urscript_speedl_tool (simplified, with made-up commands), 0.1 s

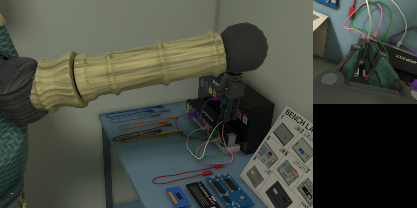R 282 691 1285, -1 100 0, -41 0 91, 12. Base. Camera 862, 1 45 89, 100 -2 0

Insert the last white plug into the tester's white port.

speedl(in_tool([-0.067, -0.012, 0.046, 0.01, 0.01, 0.08]), a=5)
rq_move(240)
set_base([0.000, 0.000, 0.00])
